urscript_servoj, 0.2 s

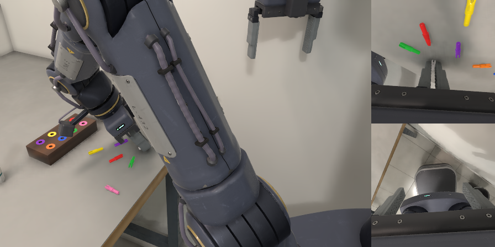R joints -34 24 15 80 -19 92 50, 377 5 199, 0 0 -100, 0 -100 0, 110. L joints 17 10 -12 110 15 61 -117, 369 296 15, 8 -49 -87, 99 17 0, 7. Torso joints 347. Camera -231 340 474, 80 -18 -57, -22 -97 0
servoj([-0.5894, 0.4241, 0.2570, 1.3965, -0.3355, 1.6027, 0.8735]) # right
rq_move(0) # right
servoj([0.2934, 0.1770, -0.2145, 1.9283, 0.2562, 1.0602, -2.0494]) # left
rq_move(240) # left
set_torso([0.347])

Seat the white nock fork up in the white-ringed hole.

servoj([0.2636, 0.1416, -0.2110, 1.8836, 0.1975, 1.1066, -1.9784]) # left
rq_move(255) # left
